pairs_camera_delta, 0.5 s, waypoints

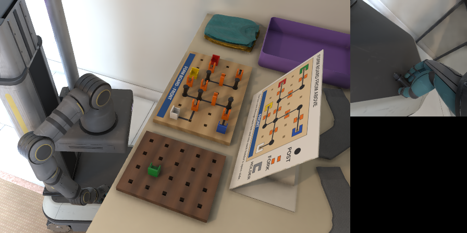R -324 369 1388, -6 65 76, 64 -56 53, 28, tips 12 19 105, 18 60 105, 3 60 105. Base. Camera 1573, 6 -65 -76

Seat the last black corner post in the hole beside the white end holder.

position x=+0 y=-1 z=+0 grip=-12 thumb thumb_x=+0 thumb_y=+7 thumb_z=+0 index index_x=+0 index_y=-5 index_z=+0 middle middle_x=+0 middle_y=-5 middle_z=+0 | base forward=+0 left=+0 turn_left=+0.0
